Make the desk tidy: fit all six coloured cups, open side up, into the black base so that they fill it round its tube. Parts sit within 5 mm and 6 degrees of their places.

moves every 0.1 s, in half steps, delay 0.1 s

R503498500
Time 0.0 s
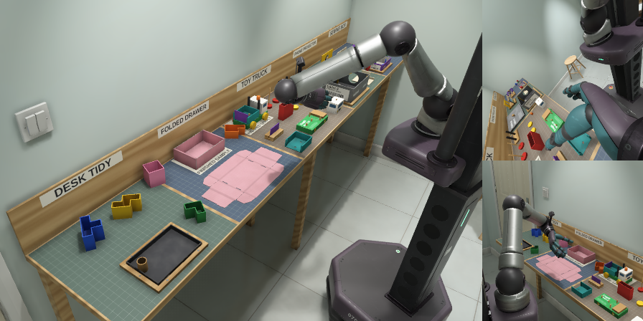C536 R567658580501540592599515492096t515488623i521606624m504606625r487607622l472604602e613590529

hold
Ri501500500r500489501l500498501
Ri502500500m501500500r500458494l502476507
Ri502500500m502500500r502437467l506446496
Rm502500500r503450448l507439468
Rr502477457l505462455
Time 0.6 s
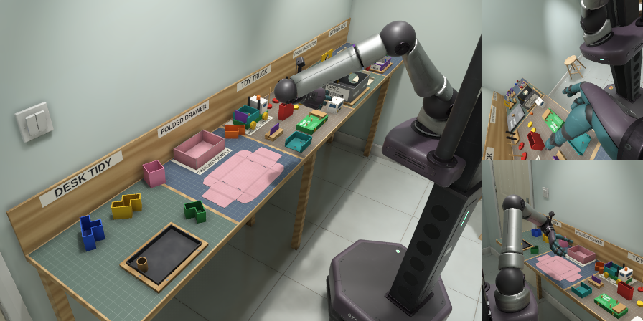C536 R567658580501540592599515492096t515488623i523605624m505606625r488550602l476562605e613590529

Rl501489465
Rl500500486
Rr500500498l500501494
Rr500500498 B501503501
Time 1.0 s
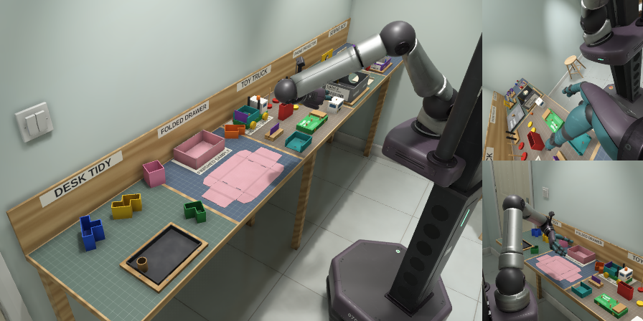C536 R567658580501540592599515492096t515488623i523606624m506606625r490539570l478538563e613590529

Rr500500498 B502512505
Rr500500498 B503525510
B505537514
Rr500500498 B506546517
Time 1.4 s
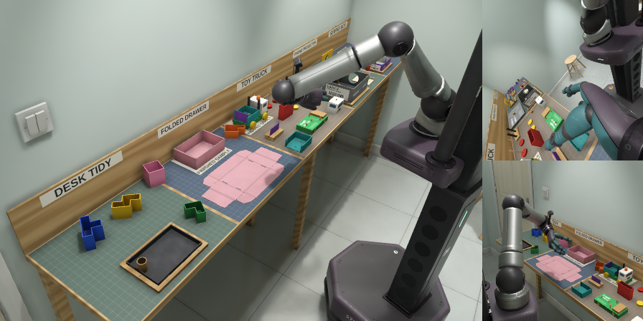C536 R561658575499540592599515494096t515488623i523606624m506606625r490539568l478539560e605590522

Rr500501499 B507552520
Rr500501499 B507555521
B507555522
B507553521
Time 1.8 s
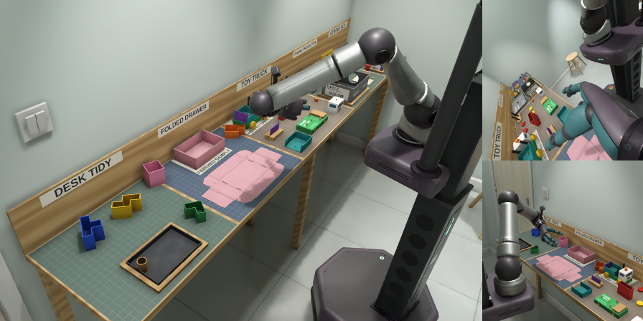C536 R539659554494540591599515500096t515488623i523606624m506606625r490540567l478539560e586590504

B506548519
B505540516
B504530512
B503519507
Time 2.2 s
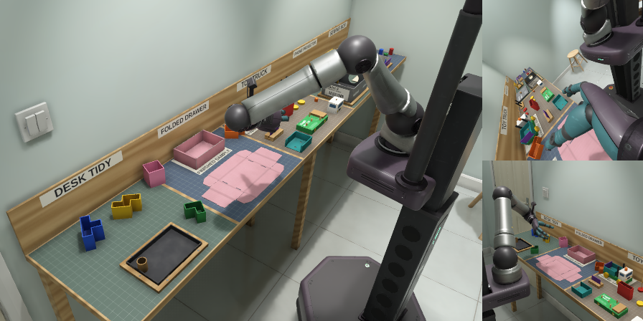C536 R522659536489540591599515505096t515488623i523606624m506606625r490540566l478539560e575590492

B502508503
B502507503
B505516507
B508529511
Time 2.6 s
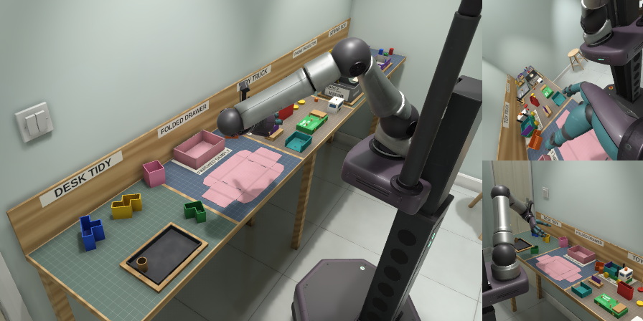C536 R518658531487540591599515507096t515488623i523606624m506606625r490540566l478539560e569590486

B512541516
B514549519
B515554521
B515556521
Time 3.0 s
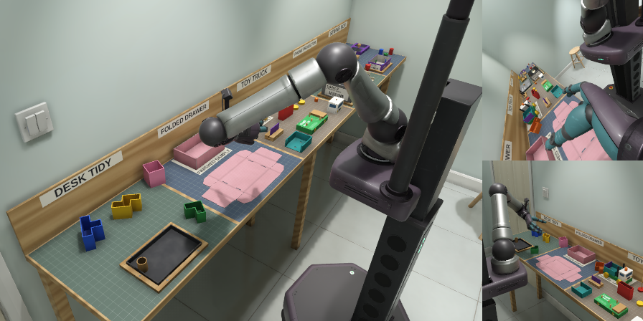C536 R502658517483540590598515511096t515488623i523606624m506606625r490540566l478539560e557590475

B515554521
B514550520
B513544517
B510535514
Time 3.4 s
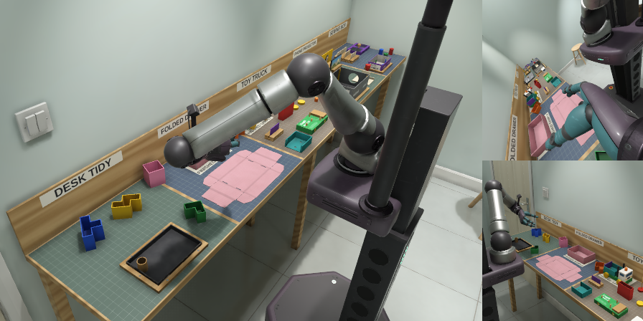C536 R479659492477540589597515518096t515488623i523606624m506606625r490540566l478539560e535590453

B507524510
B504512505
hold
hold
